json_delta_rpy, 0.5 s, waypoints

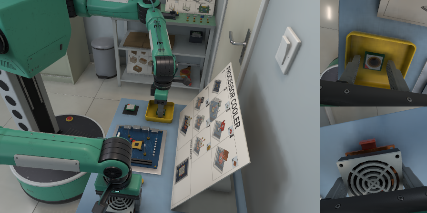R 711 -413 26, 0 -1 -100, -97 -26 0, 82. L 663 11 20, 0 0 -100, 25 -97 0, 51. Camera 909 -685 675, -26 71 -66, 93 37 4

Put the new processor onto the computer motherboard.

{"right": {"position": {"x": -0.4, "y": -0.3, "z": 1.5}, "rotation": {"roll": -0.1, "pitch": -0.1, "yaw": 0.0}, "grip": 0.63}, "left": {"position": {"x": -22.0, "y": -6.2, "z": 51.3}, "rotation": {"roll": 0.1, "pitch": 0.0, "yaw": -0.3}}}
